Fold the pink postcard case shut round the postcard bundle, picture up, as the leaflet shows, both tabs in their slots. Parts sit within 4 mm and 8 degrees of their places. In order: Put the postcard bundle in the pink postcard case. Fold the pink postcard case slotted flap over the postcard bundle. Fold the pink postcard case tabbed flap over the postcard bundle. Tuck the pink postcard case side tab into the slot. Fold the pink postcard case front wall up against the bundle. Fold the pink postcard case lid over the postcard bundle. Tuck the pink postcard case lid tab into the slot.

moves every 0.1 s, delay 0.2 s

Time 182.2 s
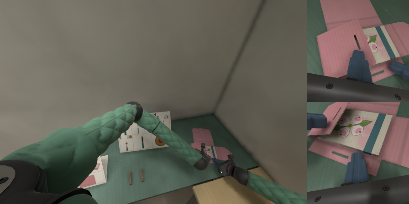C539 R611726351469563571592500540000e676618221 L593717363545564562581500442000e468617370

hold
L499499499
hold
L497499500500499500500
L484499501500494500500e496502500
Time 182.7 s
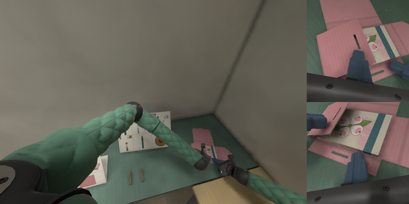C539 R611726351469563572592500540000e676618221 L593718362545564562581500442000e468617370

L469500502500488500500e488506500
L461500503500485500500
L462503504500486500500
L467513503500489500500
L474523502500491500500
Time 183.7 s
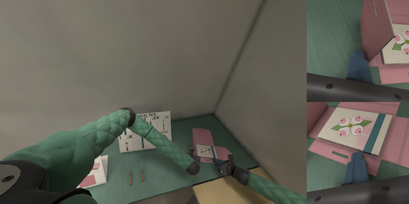C539 R612726351469563571592500540000e677617221 L573726365527564572594500465000e458626367

hold
L503497499
L504493499
L506489499
L508487498e508493502
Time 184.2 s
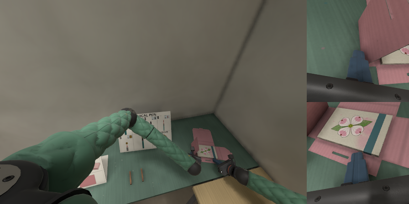C539 R612726351469563571592500540000e677617221 L574726364526564572594501466000e460626366

L511488497
L511491497
L499496499
L486501501
L484509501
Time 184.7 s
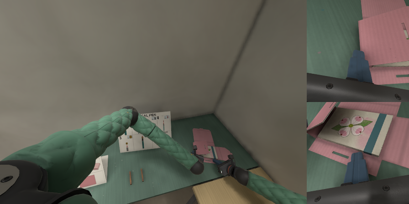C539 R612726351469563572592500540000e677618221 L578721364526564572594501466000e463624367

L492514500
L502509499
L508500499
L511495498
L511495497
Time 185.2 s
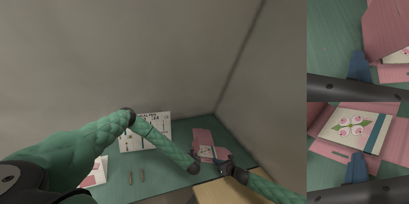C539 R612726351469563572592500540000e677618221 L573725364527564572594500465000e459626367

L514495497
L516496496
L516498496
L512499498
hold
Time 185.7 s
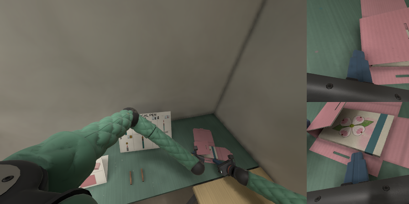C539 R612726351469563571592500540000e677618221 L580722364526564573594500466000e464626366

L498496499500501500500
L484496496500508500500e487489509
L474495491500515500500e474482515
L479497482500518499500e477484513
L493499473500518500500
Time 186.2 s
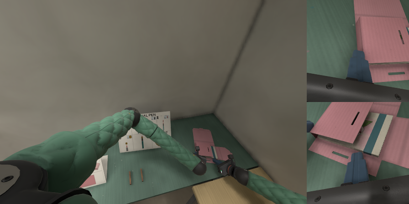C539 R611726351469563572592500540000e676618221 L579722362530564571592501461000e463624367

L512502479500512500500
R500507497 L526504491
R500498497 L532505497
R500489499497501499510 L531505498
R505488502493504498509e508477524 L518506499
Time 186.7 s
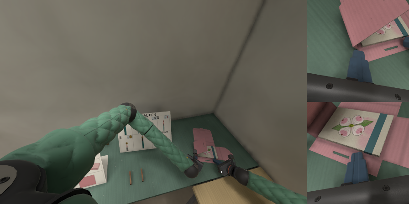C539 R612726350469563571592500540000e677617221 L581722354546564562580500440000e461620370

R512493503488507498516e508472532 L504506499
R517498504484508498500e507470537 L497509499
R518500503483508498516e505470541 L498510498
R519501503484509498500e503470542 L498510499
R521502503484509498508e501471542
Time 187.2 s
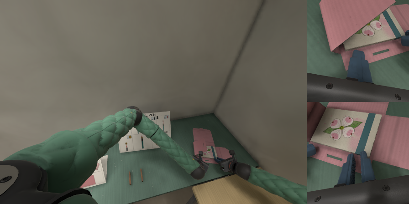C540 R616723351476574563595504531016e680606229 L588726353546564562580500441000e467623366

R521502503483509498500
R520501504483509498508 L498510499
R520500503483509498500
R518499503483509498508
R519499503483509498500
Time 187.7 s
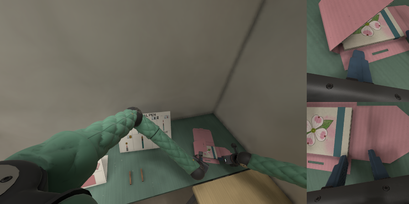C539 R628725353487590542599508514040e681592247 L589726353547562563580500441000e468624366

R518499502484509498508
R519498502484509498500
R517499502484509498504
R514498502487507499500
R510498502490505499500
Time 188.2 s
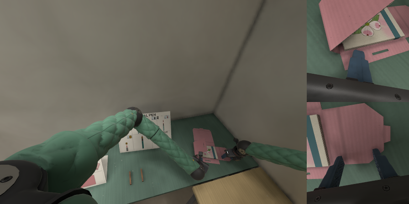C539 R637725354494598518600507497056e679586260 L589726353547562563580500441000e468624366

R507498500494503499500
hold
hold
hold
R498503500500501500500
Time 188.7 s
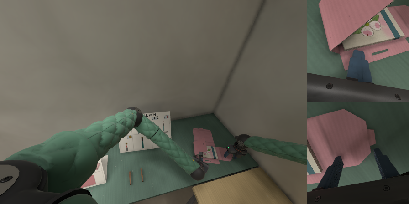C539 R643725355496600501599504486060e677585265 L589726353547562563580500441000e468624365

R497508500
R497510499e493509510
R498509499
R495504500
R492504501
R492504501
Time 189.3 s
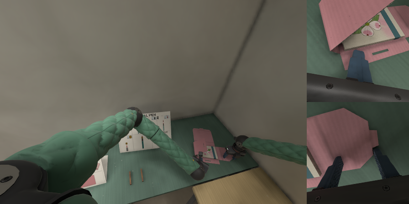C539 R643728355497600500599504485060e676587267 L589726353547562563580500441000e468624365

R492503500
R494499500
R494494500
R493490500
R492487500
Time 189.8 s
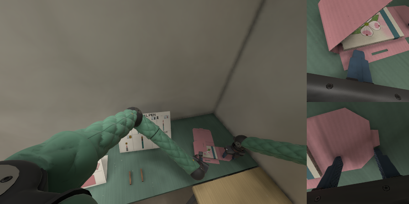C539 R642728356498600500599502485061e675587268 L589726353547562563580500441000e468624366

R491485500500500498500
R494485500499500494500
R492486501498500490500e493492518
R494489500498500488500e491491522
R501489500499500491500e494493515
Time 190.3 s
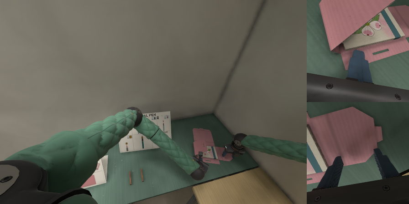C539 R639722356501600500599499485060e676584268 L589726353547562563580500441000e468624366

R510489498499500495479
R519489500
R523490503500500500463
R523493505500500502500
R520495506501500505490
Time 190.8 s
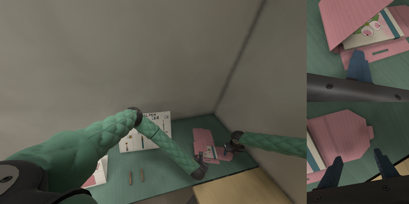C540 R643717356514599498598486485051e676578271 L589726353547562563580500441000e468624365

R513499505501500507500
R508503504502500509500
R502505505502500509500
R502505504502500509500
R500505504502500510500
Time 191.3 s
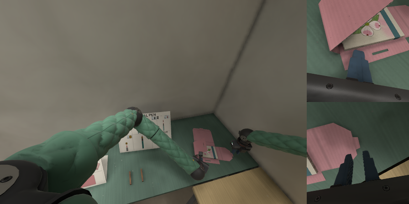C539 R651716359504600499599496485020e678579266 L589726353547562563580500441000e468624365

R500506503501500510500
hold
hold
hold
hold
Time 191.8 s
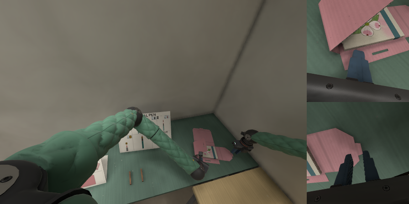C539 R652720361488599501598512485020e678584263 L589726353547562563580500441000e468624366

R495500496500500499512
R490502492500500497523e497500506
R488503490500500496500e497500507
R487502491499500496529e496501508
R488504491499500497500e495505509
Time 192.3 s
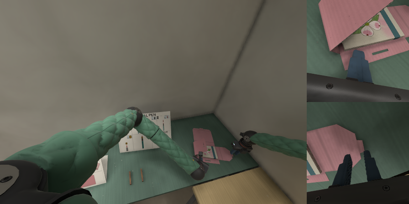C539 R650720359491600502598509485035e678584263 L589726353547562563580500441000e468624366

R488506492499499497507
R489509494
R489509496500500498500
R493506497
R496501499
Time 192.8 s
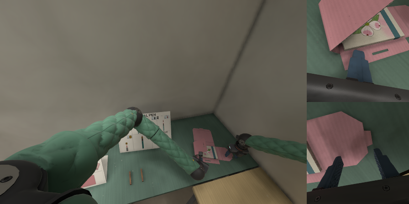C539 R645724355496600500599504486060e677584265 L589726353547562563580500441000e468624365

hold
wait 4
R500498500
hold
hold
hold
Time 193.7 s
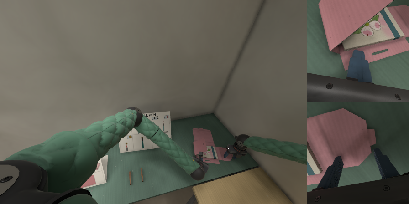C539 R643725355497600501599504485060e676585266 L589726353547562563580500441000e468624365

R498503499
R497508499
R497508500
R498505500
R496502500
R494502500
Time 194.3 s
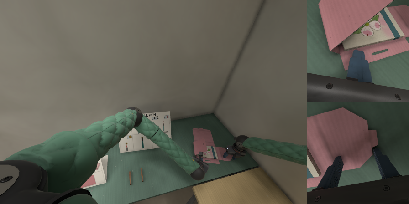C539 R643728355497600500599503485060e675587267 L589726353547562563580500441000e468624365

R494502500
R494501500
R495498500
R496496500
R497492500
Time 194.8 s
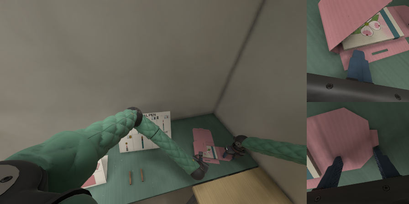C539 R642728356498600500599502485060e675587268 L589726353547562563580500441000e468624366

R496490500e499497504
R496492500
hold
hold
hold
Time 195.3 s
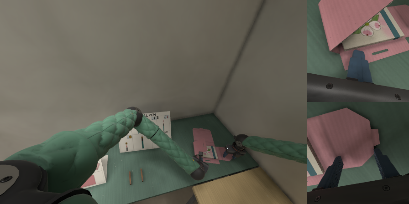C539 R641725356497600501599503485060e676584268 L589726353547562563580500441000e467624366

hold
hold
R500499499
hold
hold
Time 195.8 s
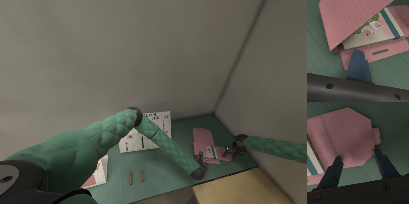C539 R641725355497600501599504485060e676584267 L589726353547562563580500441000e468624365

R499498499
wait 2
R502501499
R505503498
R503505498
R500506499
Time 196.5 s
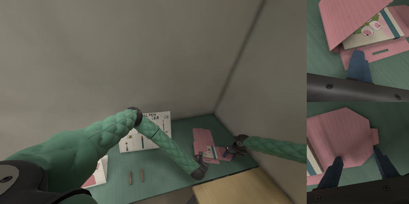C539 R643726355497600501599504485060e676585267 L589726353547562563580500441000e468624365

R498506500
R498506500
R494506501
R490506501
hold
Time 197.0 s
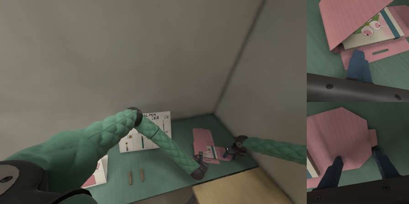C539 R643728355497600500599503485060e676586268 L589726353547562563580500441000e468624366

R491506501
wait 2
R491506500
R490506501
hold
R490505501
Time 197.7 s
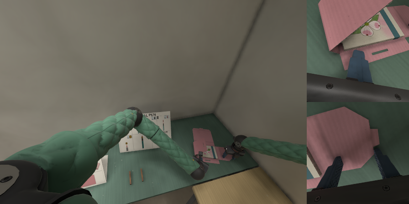C539 R642728356498600500599502485061e675586269 L589726354547562563580500441000e468624366

R492503500
R493501500
R495498500
R496495500
R496492500
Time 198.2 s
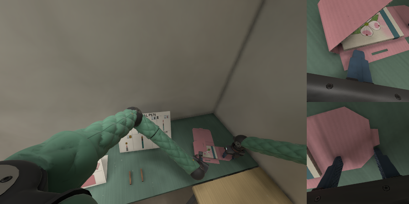C539 R642728356498600500599502485060e675586269 L589726353547562563580500441000e467624366

R495489500
hold
R498496499
hold
hold
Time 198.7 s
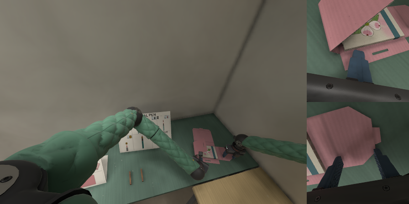C539 R641725355497600501599503485060e676585267 L589726353547562563580500441000e468624366

R502497501508500499500e502500496
R503496502515501498500
R504495501519501498500
R503495501519500498500
R502495502520500499500
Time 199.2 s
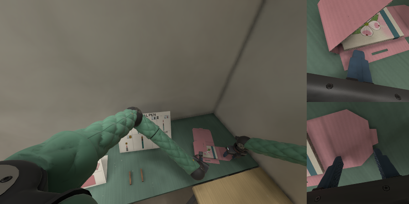C540 R642724356498599511599504485060e678584263 L589726353547562563580500441000e468624365

R501496503520501499500
R501499502519501499500
R500500503519501499500
R499501502520501499500
R500501501519501499500e496533470
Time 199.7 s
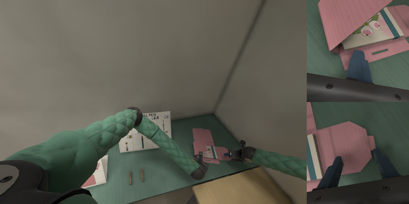C539 R644723358501590544599506486060e682590247 L589726353547562563580500441000e468624366

R500500500512501499500
hold
hold
hold
hold
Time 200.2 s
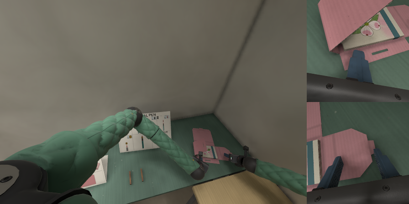C539 R644724359503577564599508486060e681601234 L589726354547562563580500441000e467624366

hold
R498503500
R497506501500499500500
R496507501
R497505500
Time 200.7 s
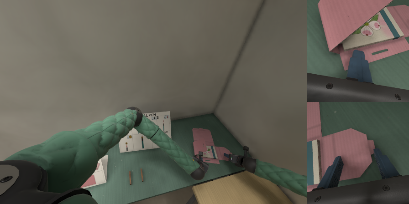C539 R644724359503577564599508486060e681602234 L589726353547562563580500441000e468624366

R494502500
R491503500
R490506500
R492509500500499501500
R492509500
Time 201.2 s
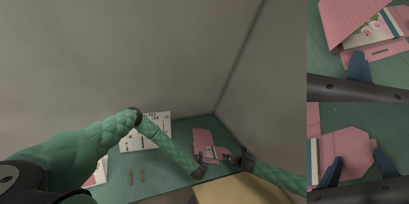C539 R643726359504576564599507486061e681604235 L589726354547562563580500441000e468624366

hold
R493505500
R493501500
R494498500
R495494500
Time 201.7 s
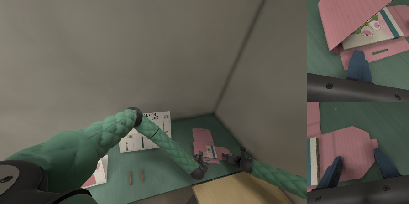C539 R643726360506576565599504486061e681605236 L589726354547562563580500441000e468624367

R494490500500499501500
R493487500500499498500
R491486500499499495500
R490485500499499491500
R489487500499500489500
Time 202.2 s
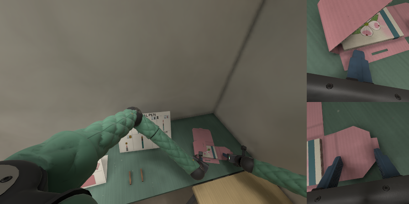C539 R642723359506576564599504486061e681602235 L589726353547562563580500441000e467624366

R488490501498500488500
R491494500
R494498500500499498500
hold
hold
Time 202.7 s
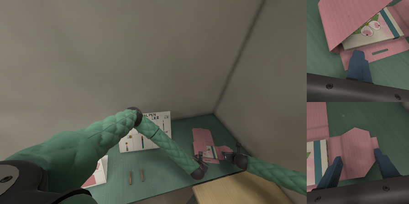C539 R639717360520576562598486486060e681601238 L589726353547562563580500441000e468624366

R502496499500500502500
R508492498499501503490
R512493499493501504500
R513496501487501505481
R513497503484501506500
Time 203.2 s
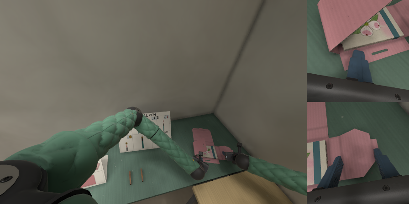C539 R640716359519576562598487486060e681600237 L589726353547562563580500441000e468624366

R512498502484501506492
R511498501484501506500
R510498501484501507494
R509500501485501507500
R507502502485500508497e492490531
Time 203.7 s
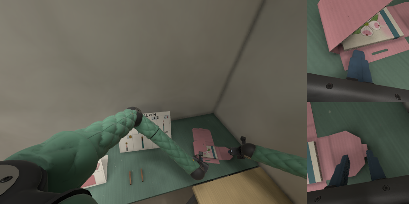C539 R647716360511591540599494487033e683588247 L589726353547562563580500441000e468624366

R505505501485500509500
R504505502485500509496
R503506501485499509500
R502505502487499509500
R501502501491500506500
